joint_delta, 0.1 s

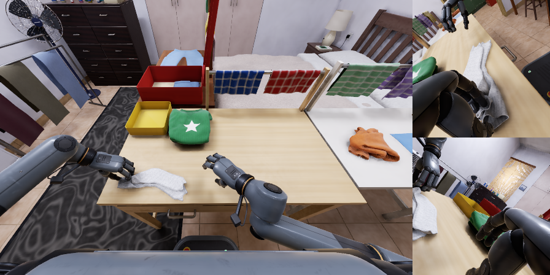R joints -5 59 -56 144 -25 -36 57, 364 -24 860, 36 32 -88, 67 56 48, 50, tips 17 14 124, 27 80 125, 6 80 125, -16 80 121. L joints -18 70 6 119 104 -74 -68, 375 344 801, -3 -2 -100, -12 99 -1, 26, tips 17 -27 124, 26 -69 124, 6 -69 124, -14 -67 121. Torso joints 599. Base. Head 0 50. Camera 127 0 1350, 64 0 -77, 0 -100 0

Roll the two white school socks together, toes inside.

R501500500500501500500501t500500500i500500500m500500500r500500500 L506502495491505492500509t500503500i501494500m500494500r500497500 B500500500
